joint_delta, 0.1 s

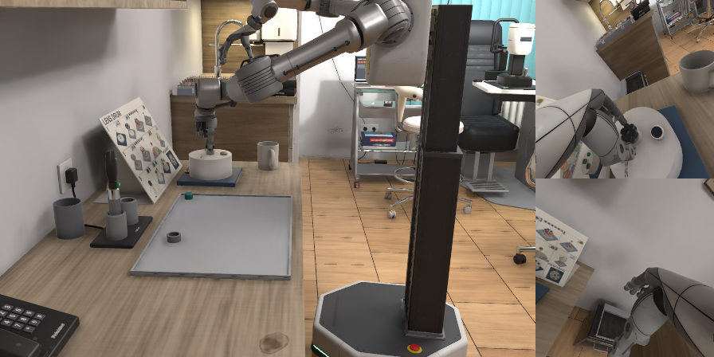R joints 71 77 -60 106 -113 69 -126, 633 -296 379, 0 0 -100, 100 -8 0, 104, tips 9 -10 133, 25 112 135, 7 113 135, -11 113 131. L joints 56 38 -72 94 66 -42 2, 655 35 126, -1 -2 -100, -43 90 -2, 23, tips 14 -23 134, 17 -79 135, 7 -47 79, -11 -43 71. Torso joints 808. Base. Camera 117 1794 574, 18 -94 -30, -98 -19 1

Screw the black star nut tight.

R500500500499499500500500 L412465559546200395847501t501500500i500500500m500500500r500500500 B500500500
